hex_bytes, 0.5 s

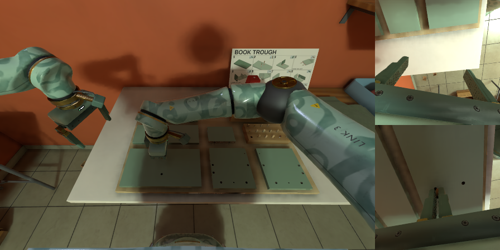R -89 476 256, 0 100 0, 0 0 -100, 6. L -306 369 288, 1 100 0, -35 1 -94, 110. Base. Head 0 50. Camera 554, 0 77 64, 100 0 0

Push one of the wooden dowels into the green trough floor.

7F47D0840800800800FF5800800800800800800000800800800800800
